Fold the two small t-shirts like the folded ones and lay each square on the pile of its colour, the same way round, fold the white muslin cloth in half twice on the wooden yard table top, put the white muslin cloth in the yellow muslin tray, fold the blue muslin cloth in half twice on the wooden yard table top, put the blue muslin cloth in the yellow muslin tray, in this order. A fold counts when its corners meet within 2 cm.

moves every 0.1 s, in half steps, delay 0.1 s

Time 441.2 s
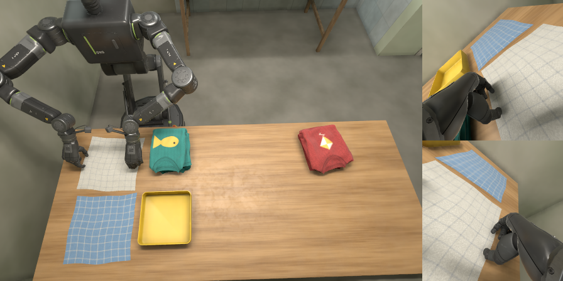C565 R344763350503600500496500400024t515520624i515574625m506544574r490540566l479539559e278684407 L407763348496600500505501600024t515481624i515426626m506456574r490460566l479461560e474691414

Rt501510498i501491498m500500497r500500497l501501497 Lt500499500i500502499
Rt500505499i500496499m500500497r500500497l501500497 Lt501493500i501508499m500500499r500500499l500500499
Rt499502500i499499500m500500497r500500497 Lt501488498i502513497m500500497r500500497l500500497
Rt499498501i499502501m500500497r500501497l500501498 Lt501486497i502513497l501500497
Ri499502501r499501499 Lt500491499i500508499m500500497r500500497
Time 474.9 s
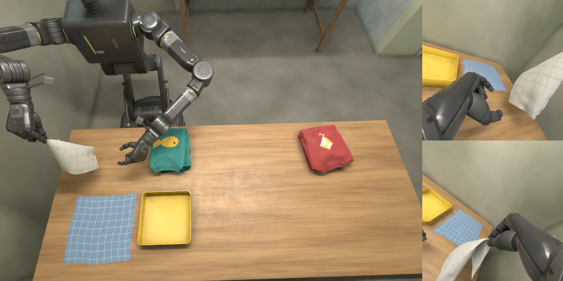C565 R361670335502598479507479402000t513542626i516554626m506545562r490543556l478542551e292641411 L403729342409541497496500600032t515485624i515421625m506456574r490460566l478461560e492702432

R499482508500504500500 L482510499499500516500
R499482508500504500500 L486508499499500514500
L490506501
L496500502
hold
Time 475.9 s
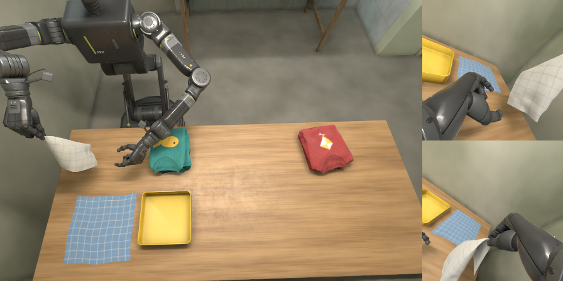C565 R362666337501598480504479402000t513542626i516554626m506545562r490543556l478542551e293639412 L400732342405531497496500600032t515485624i515421625m506456574r490460566l478461560e488714433

hold
hold
hold
hold
hold
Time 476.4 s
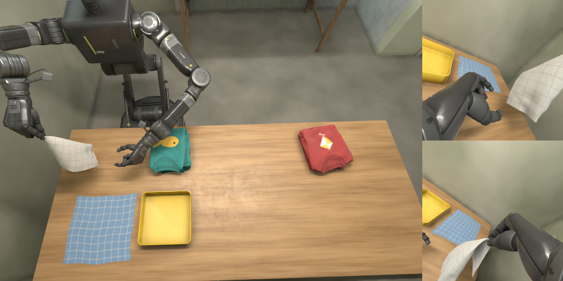C565 R362666337501598480504479402000t513542626i516554626m506545562r490543556l478542551e293639412 L400732342405531497496500600032t515485624i515421625m506456574r490460566l478461560e487714433

hold
hold
hold
hold
hold
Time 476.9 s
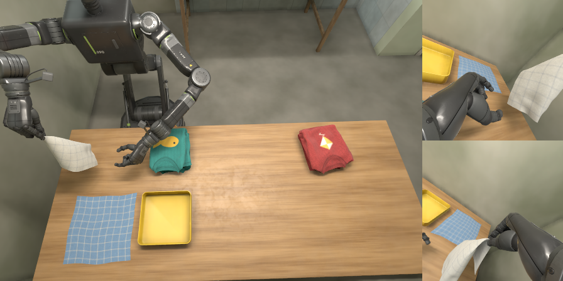C565 R362666337501598479504479402000t513542626i516554626m506545562r490543556l478542551e293639412 L400732342405531497496500600032t515485624i515421625m506456574r490460566l478461560e487714433

hold
hold
hold
hold
hold
hold
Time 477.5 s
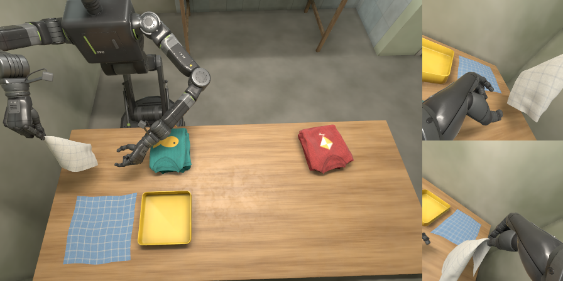C565 R362666337501598479504479402000t513542626i516554626m506545562r490543556l478542551e293639412 L400732342405531497496500600032t515485624i515421625m506456574r490460566l478461560e487714433

hold
hold
hold
hold
hold
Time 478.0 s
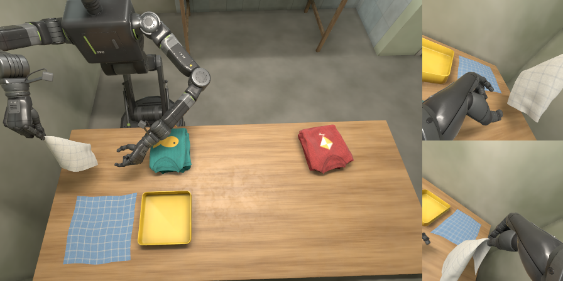C565 R362666337501598479504479402000t513542626i516554626m506545562r490543556l478542551e293639412 L400732342405531497496500600032t515485624i515421625m506456574r490460566l478461560e487714433

hold
hold
hold
hold
hold
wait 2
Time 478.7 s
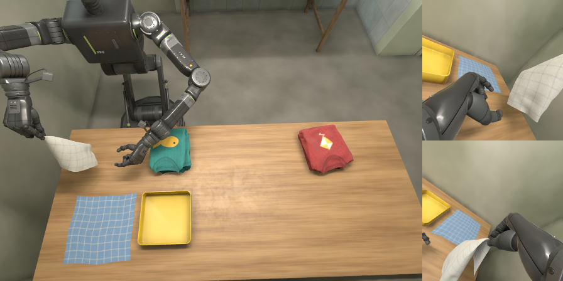C565 R362666337501598479504479402000t513542626i516554626m506545562r490543556l478542551e293639412 L400732342405531497496500600032t515485624i515421625m506456574r490460566l478461560e487714433

hold
hold
hold
hold
hold
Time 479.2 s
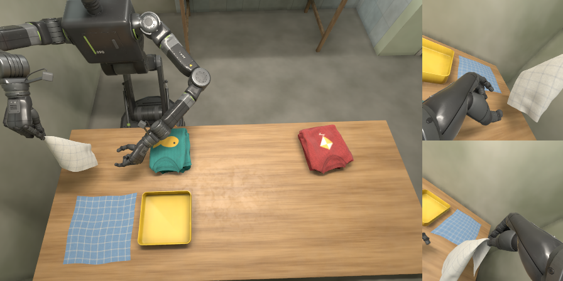C565 R362666337501598479504479402000t513542626i516554626m506545562r490543556l478542551e293639412 L400732342405531497496500600032t515485624i515421625m506456574r490460566l478461560e487714433

hold
hold
hold
hold
hold
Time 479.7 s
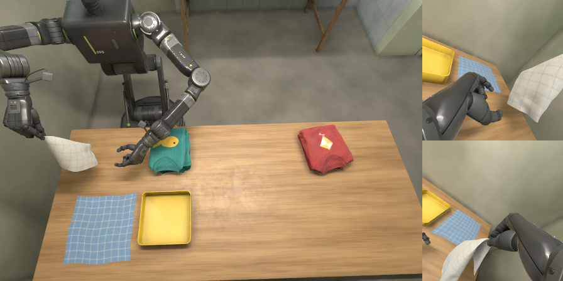C565 R362666337501598479504479402000t513542626i516554626m506545562r490543556l478542551e293639412 L400732342405531497496500600032t515485624i515421625m506456574r490460566l478461560e487714433

hold
hold
hold
hold
hold
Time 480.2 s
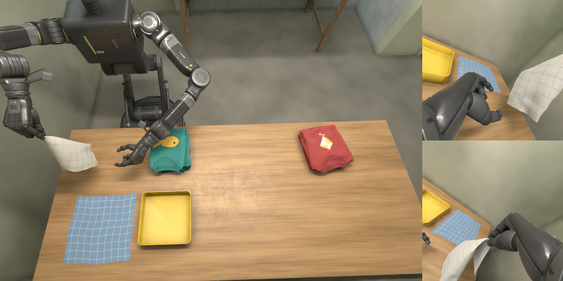C565 R362666337501598479504479402000t513542626i516554626m506545562r490543556l478542551e293639412 L400732342405531497496500600032t515485624i515421625m506456574r490460566l478461560e487714433

hold
hold
hold
hold
hold
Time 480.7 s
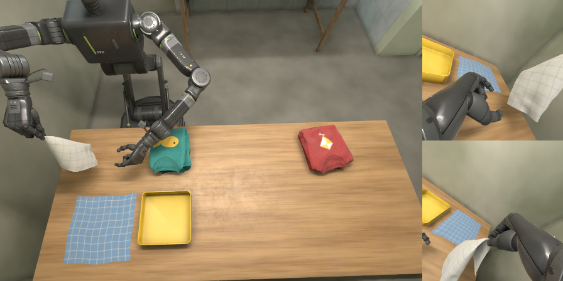C565 R362666337501598479504479402000t513542626i516554626m506545562r490543556l478542551e293639412 L400732342405531497496500600032t515485624i515421625m506456574r490460566l478461560e487714433

hold
hold
hold
hold
hold
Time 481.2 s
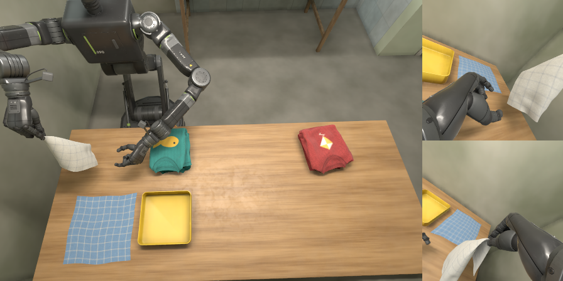C565 R362666337501598479504479402000t513542626i516554626m506545562r490543556l478542551e293639412 L400732342405531497496500600032t515485624i515421625m506456574r490460566l478461560e487714433

hold
hold
hold
hold
hold
hold
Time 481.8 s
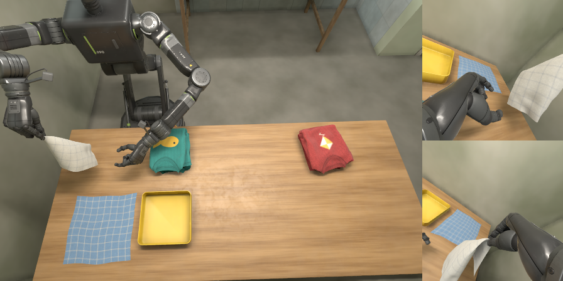C565 R362666337501598479504479402000t513542626i516554626m506545562r490543556l478542551e293639412 L400732342405531497496500600032t515485624i515421625m506456574r490460566l478461560e487714433

hold
hold
hold
hold
hold
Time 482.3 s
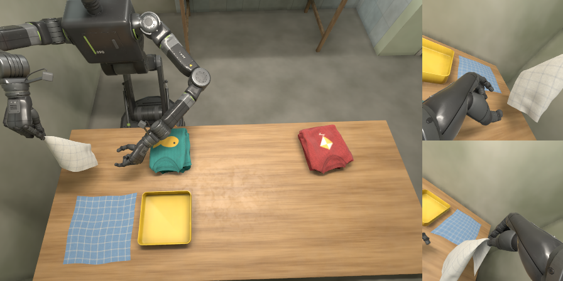C565 R362666337501598479504479402000t513542626i516554626m506545562r490543556l478542551e293639412 L400732342405531497496500600032t515485624i515421625m506456574r490460566l478461560e487714433

hold
hold
hold
hold
hold
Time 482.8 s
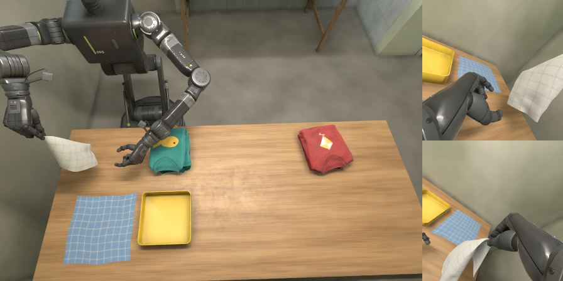C565 R362666337501598479504479402000t513542626i516554626m506545562r490543556l478542551e293639412 L400732342405531497496500600032t515485624i515421625m506456574r490460566l478461560e487714433

hold
hold
hold
hold
hold
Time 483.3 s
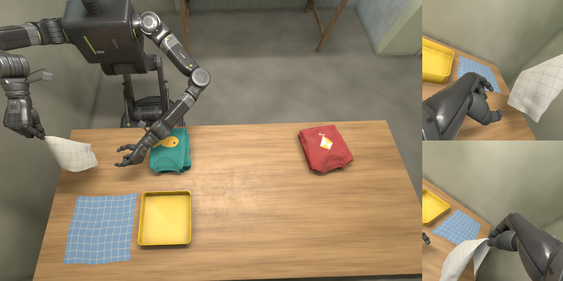C565 R362666337501598479504479402000t513542626i516554626m506545562r490543556l478542551e293639412 L400732342405531497496500600032t515485624i515421625m506456574r490460566l478461560e487714433

hold
hold
hold
hold
hold
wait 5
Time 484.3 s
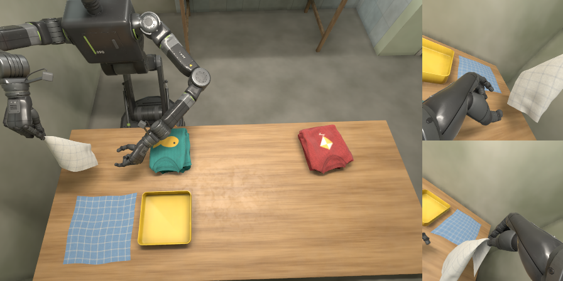C565 R362666337501598479504479402000t513542626i516554626m506545562r490543556l478542551e293639412 L400732342405531497496500600032t515485624i515421625m506456574r490460566l478461560e487714433

hold
hold
hold
hold
hold
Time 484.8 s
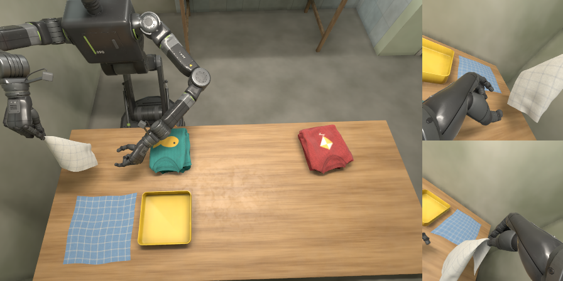C565 R362666337501598479504479402000t513542626i516554626m506545562r490543556l478542551e293639412 L400732342405531497496500600032t515485624i515421625m506456574r490460566l478461560e487714433

hold
hold
hold
hold
hold
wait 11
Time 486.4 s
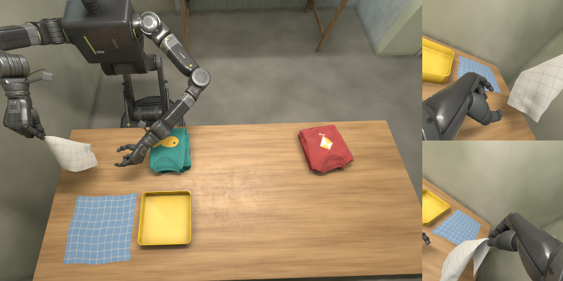C565 R362666337501598479504479402000t513542626i516554626m506545562r490543556l478542551e293639412 L400732342405531497496500600032t515485624i515421625m506456574r490460566l478461560e487714433

hold
hold
R498498506500492500500 L502494504
R495500508500484500500 L504492504
R495500510500480500500 L504492504500502500500
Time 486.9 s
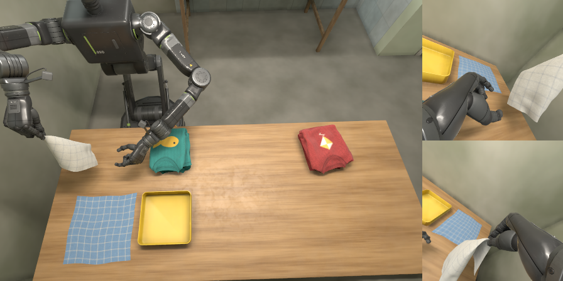C565 R362667337502598480507479402000t513542626i516554626m506545562r490543556l478542551e292639412 L400731342405531496496500600032t515485624i515421625m506456574r490460566l478461560e488714433

R495500510500480500500 L504492504
R495500508502480500500 L506492504500502502500
R495500508502480500500 L506492504500502502500
R497500510500478500500 L506492504
R495502512500478500500e480512505 L508490505500502500500
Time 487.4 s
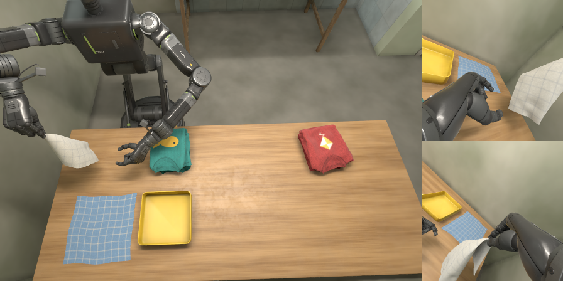C565 R361667339505598481525480405000t513542626i516554626m506545562r490543556l478542551e287642413 L401730342405530498498500600032t515485624i515421625m506456574r490460566l478461560e488714434

R497502512502476500500e482512505 L506490504500504500500
R495500510502476500500e484512503 L506490504
R497500510502476500500 L506490504500502502500
R497500512500474498500 L508490507500504502500
R497504512500472500500 L508492507
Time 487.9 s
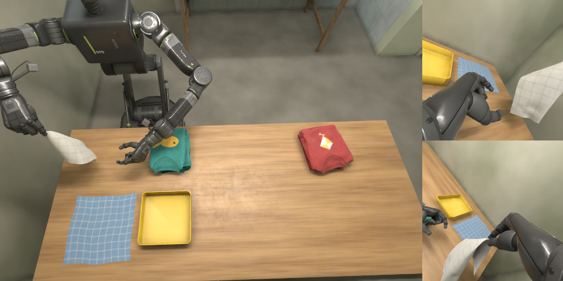C565 R360668341508598483546481413000t512542626i516554626m506545562r490543556l478542551e283646413 L403728343404529500500500600032t515485624i515421625m506456574r490460566l478461560e489714435

R497502512500470500500 L508490505
R497502514502470500500 L506488506500504500500
R497502514502470500500 L506488506500504502500
R497502514502468500500 L506490506500504502500
R497502514502468500500 L506490506500504500500
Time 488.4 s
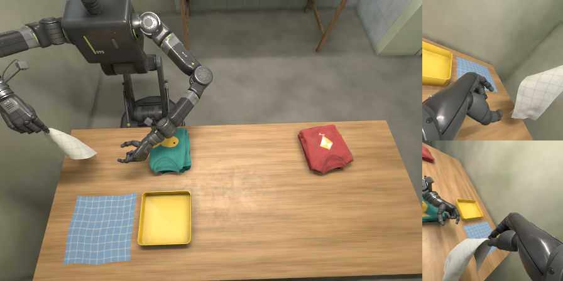C565 R360669344512598487568482428000t512542626i516554626m506545562r490543556l478542551e279651413 L405726344404528503504500600032t515485624i515421625m506456574r490460566l478461560e490714436

R497504516500468500500 L504488506500504500500
R497504516500466500500e500514494 L504486506500504502500
R499504516502464502500 L503488508500504502500
R499502516502464502500 L503488508498504500500
R501502518500464502500 L501488508498506500500
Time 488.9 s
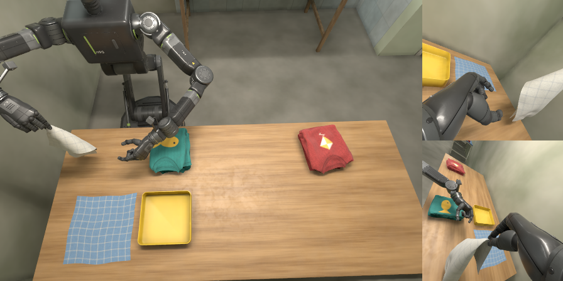C565 R360671348515599492586484453000t511542625i516553626m506545562r490543556l478542551e279656411 L406723346404528507507500600032t515485624i515421625m506456574r490460566l478461560e490714436

R499504518500464502500 L502488506500506502500
R499504518502464502500 L500488506
R499504516502464500500 L499486508500504500500
R501504516500466500500 L499486508500506500500
R501504518500466502500 L499488508t500501500i500499500
